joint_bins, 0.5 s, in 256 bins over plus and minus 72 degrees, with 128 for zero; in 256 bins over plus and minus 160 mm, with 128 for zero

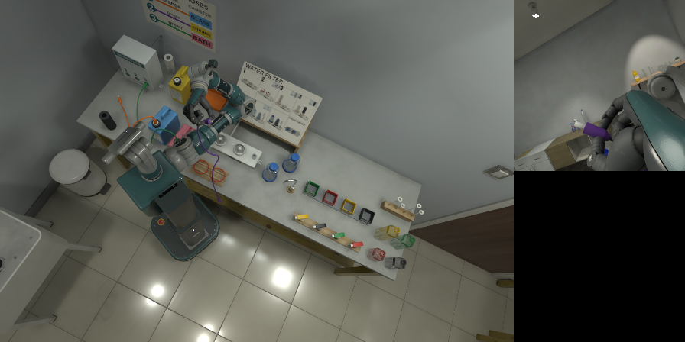R joints 52 85 19 125 43 75 -154, -16 -232 1473, -96 16 -23, 5 91 42, 1, tips 18 36 105, 18 60 107, 7 45 63, -10 43 56, -22 42 51. Torso joints 695. Base. Camera -413 54 2400, 17 -31 -94, -67 -74 12

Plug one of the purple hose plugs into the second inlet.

128 128 128 128 128 128 128 0 128 128 128 128 128 128 128 128 128 128 128 128 128 128 128 128 234 186 146
